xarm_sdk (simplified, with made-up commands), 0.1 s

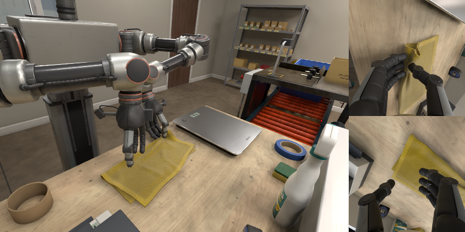R 576 -85 104, 17 -12 -98, -67 71 -21, 53, tips 0 -36 145, 23 35 147, 0 35 147, -23 35 147. L 490 121 36, 53 3 -85, 85 5 53, 7, tips 0 12 145, 23 -9 146, 0 -13 148, -23 -10 146. Camera 912 -320 445, -56 68 -46, 74 67 8
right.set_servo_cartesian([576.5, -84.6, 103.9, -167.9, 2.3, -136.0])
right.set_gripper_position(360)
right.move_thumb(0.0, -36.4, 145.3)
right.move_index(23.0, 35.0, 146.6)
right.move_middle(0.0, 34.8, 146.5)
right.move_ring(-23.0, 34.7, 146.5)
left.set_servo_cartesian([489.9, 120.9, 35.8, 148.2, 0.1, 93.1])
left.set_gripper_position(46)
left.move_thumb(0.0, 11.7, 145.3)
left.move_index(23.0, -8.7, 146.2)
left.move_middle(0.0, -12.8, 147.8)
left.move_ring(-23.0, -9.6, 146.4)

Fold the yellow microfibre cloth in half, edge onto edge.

right.set_servo_cartesian([592.5, -81.3, 101.7, -171.2, 1.1, -144.1])
right.set_gripper_position(363)
right.move_thumb(0.0, -37.0, 145.6)
right.move_index(23.0, 35.5, 146.4)
right.move_middle(0.0, 35.1, 146.5)
right.move_ring(-23.0, 34.7, 146.3)
left.set_servo_cartesian([489.8, 120.9, 35.9, 148.2, 0.1, 93.1])
left.set_gripper_position(0)
left.move_thumb(0.0, 9.0, 144.2)
left.move_middle(0.0, -9.8, 146.8)
left.move_ring(-23.0, -9.3, 145.8)
